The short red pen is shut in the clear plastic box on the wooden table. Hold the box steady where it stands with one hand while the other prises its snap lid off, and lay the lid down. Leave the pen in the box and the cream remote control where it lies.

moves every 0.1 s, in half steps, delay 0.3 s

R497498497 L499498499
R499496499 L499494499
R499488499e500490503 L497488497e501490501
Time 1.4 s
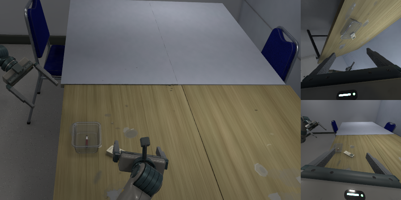C533 R503714507490536593599515505128e459735393 L406732603581545461556462574128e296766622

R499478499e500480503 L497478497e500480500
R497466497e500468500 L498466496e500468500
R497454497e500458500 L498456496e501456501
R498444496e501450501 L499446499e502448504
R500436497e502442504 L499436499e505440510
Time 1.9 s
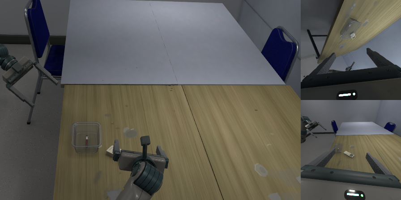C533 R503711507490536593599515505128e459732394 L406730603580545461556463574128e297763622

R499438499e502444504 L499438499e505442507
R497440497e500444503 L499440499e503442505
R497444497e500448503 L499444499e501446501
R498444496e500448500 L497444497e501446501
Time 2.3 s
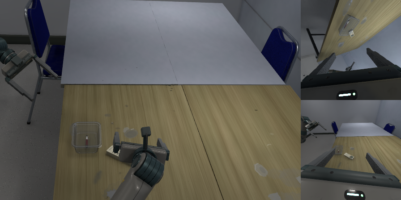C533 R503702507490536593599515505128e460723394 L406721603580545461556462574128e297753623

R499448499e499450501 L498448496e500448500
R499448499e501450501 L498446496e500448500
R497450497e499450501 L499448499e500448500
R497446497e500448500 L499446499e501446501
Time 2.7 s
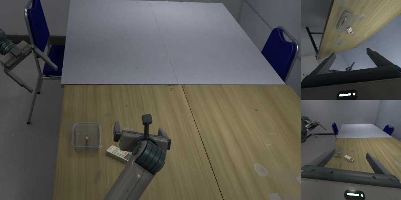C533 R503692507490536593599515505128e460714394 L406711603580545461556463574128e297744623

R498446496e500450500 L499448499e500448500
R498444496e500448503 L497444497e501446501
R499444499e500446503 L497444497e501446501
R499446499e500448503 L497446497e501446501
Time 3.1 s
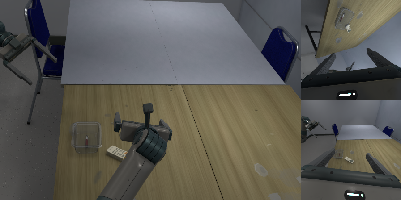C533 R502684507490536593599515505128e460705394 L406702603580545461556463574128e297735623

R499446499e500448503 L498446496e501448501
R497446497e500450503 L500446497e501446501
R497444497e501446501 L499442499e501444501
R497446497e500448500 L497444497e500446500
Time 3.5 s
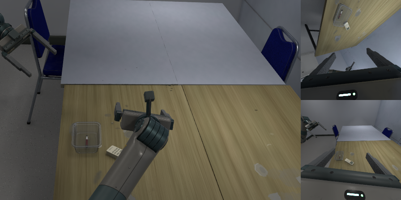C533 R503674507490536593599515505128e460696394 L406693603580545461556463574128e297726623

R498446496e500448500 L497446497e500446500
R498444496e501448501 L497446497e501446501
R497446497e500448503 L499446499e501446501
R497446497e500448503 L499444499e501446501
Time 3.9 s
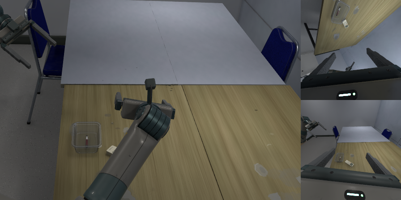C533 R503665507490536593599515505128e460687394 L406684603580545461556463574128e297717623

R497450497e499450501 L498448496e500448497
R497456497e497454500 L498456496e498454493
R497466497e499464501 L498468496e497466495
R497480497e499478501 L497480497e499478499
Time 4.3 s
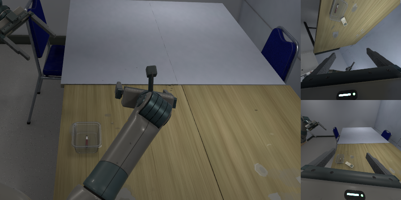C533 R503656507490536593599515505128e460678394 L406675603580545461556463574128e297708623

R500490497
hold
hold
R497496497
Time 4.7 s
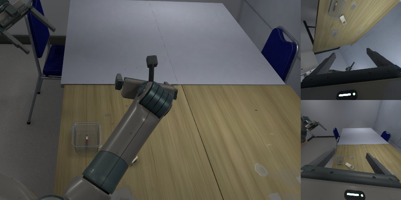C533 R502651507490536593599515505128e459673393 L406670603580545461556463574128e296703622

hold
hold
R489514503501500499500 L501508496504500501500
R481536512 L505522494507502501500
R469564523503500497500 L511540491511502502500
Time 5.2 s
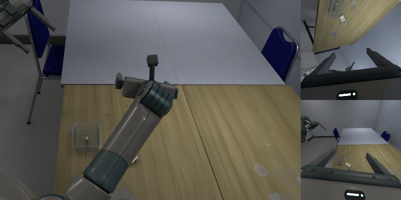C533 R503651507490536593599515505128e459673393 L406670603580545461556463574128e296703622

R459584533 L515552489514504505500
R451600540503502494500 L519568488519504506500
R447608544 L522580487523506507500
R444614544503502494500 L523588486525506509500
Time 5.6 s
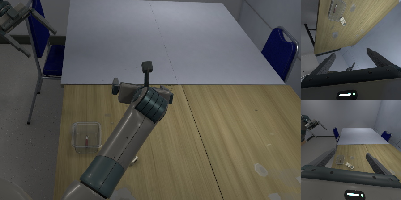C533 R499660511491535593599513505128e457680393 L408676602579548463558459571128e296704621

R443616546504500496500 L526590486526506507500
R443616546504500496500 L526590486526506507500
R443614546504500496500 L526590486526506507500
R444614544503502494500 L526590486526506510500
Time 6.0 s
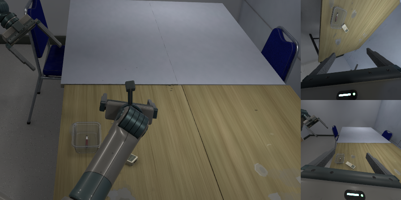C533 R490680519493534594599510504128e452694392 L413691600576557467562453562128e295706620

R444616544503502494500 L526590486526506510500
R444614544503502494500 L525590487526504507500
R446616546503500494500 L525590487526504507500
R445614547503500494500 L525590487526506507500
